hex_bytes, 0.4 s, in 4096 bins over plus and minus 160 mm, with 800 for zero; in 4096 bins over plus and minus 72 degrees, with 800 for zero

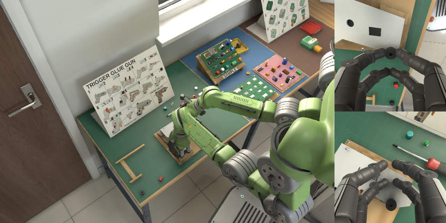R 64 1191 831, -49 85 21, 39 -1 92, 6, tips 18 -11 147, 18 10 146, -18 11 147, -18 -11 147. L 43 1197 634, -5 100 -5, 69 0 -73, 13, tips 19 15 147, 18 -14 147, -18 -7 144, -18 6 144. Base. Camera 2009, 0 81 58, 100 0 0

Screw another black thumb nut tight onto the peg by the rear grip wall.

800800800800800800F4880080080080080080080080080080080080084C7507F485B7FDD97FFF800800800800800800800800800800800800800800800
